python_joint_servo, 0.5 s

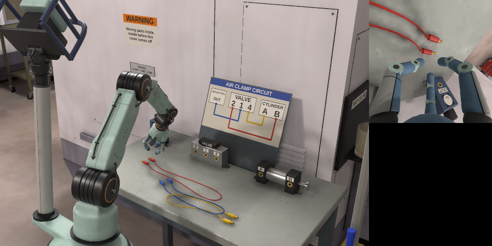R joints -17 34 90 31 41 -85, 533 262 71, 8 42 -91, 18 89 42, 33, tips 0 -23 147, 22 13 147, -22 13 147. Torso joints 278. Base. Camera -734 -939 958, 72 57 -40, 62 -78 -1
arm.servo_j([-0.290, 0.593, 1.573, 0.549, 0.713, -1.487])
arm.gripper.move(0.033)
arm.move_thumb(0.000, -0.023, 0.147)
arm.move_index(0.022, 0.013, 0.147)
arm.move_middle(-0.022, 0.013, 0.147)
torso.move(0.278)
base.move(0.000, 0.000, 0.000)

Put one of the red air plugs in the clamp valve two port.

arm.gripper.move(0.037)
arm.move_thumb(0.000, 0.027, 0.109)
arm.move_middle(-0.022, 0.012, 0.147)
